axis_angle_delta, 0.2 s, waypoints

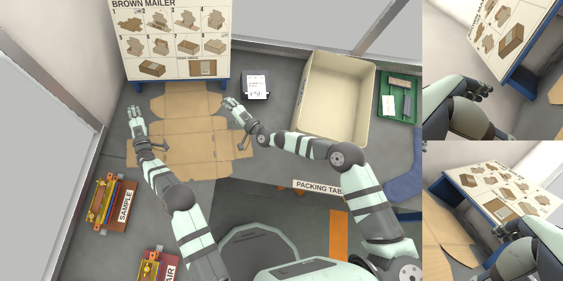R 704 28 882, 58 33 -75, 70 27 66, 81, tips 13 -11 103, 17 85 106, 3 90 105, -11 90 102. L 758 385 891, 72 12 -69, -69 -1 -72, 81, tips 13 11 103, 17 -88 105, 3 -89 105, -11 -91 102. Base. Camera 278 198 1827, 32 -7 -94, -23 -97 0

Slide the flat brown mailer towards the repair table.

right position: -0.2 0.0 0.2; rotation: 0.79 -0.09 -0.61 0.1; thumb: 0.0 0.0 0.0; index: 0.0 0.4 -0.2; middle: 0.0 0.0 0.0; ring: 0.0 0.0 0.0
left position: -0.2 -0.1 0.3; rotation: 0.46 -0.86 -0.21 0.1; thumb: 0.0 0.0 0.0; index: 0.0 -0.1 0.0; middle: 0.0 0.0 0.0; ring: 0.0 0.0 0.0
